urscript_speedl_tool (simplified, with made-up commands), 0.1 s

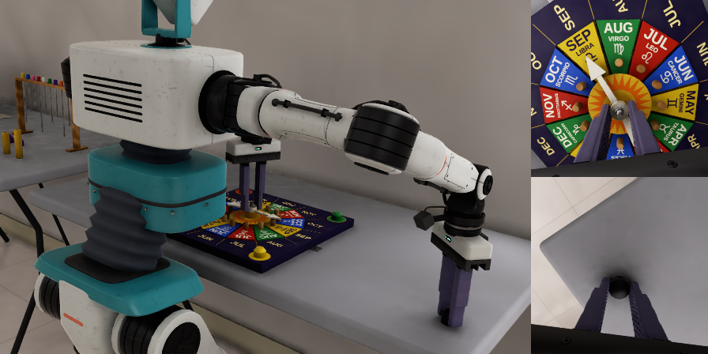R 362 556 1002, 0 100 0, -20 0 98, 31. L -17 513 1444, 0 100 0, -88 -1 -48, 27. Base. Camera 573, 1 29 96, 100 -4 0

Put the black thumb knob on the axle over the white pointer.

right: speedl(in_tool([0.000, 0.000, 0.000, 0.00, 0.00, 0.00]), a=5)
right: rq_move(255)
left: speedl(in_tool([0.000, 0.000, 0.000, 0.00, 0.00, 0.00]), a=5)
left: rq_move(176)
set_base([0.000, 0.000, 0.00])
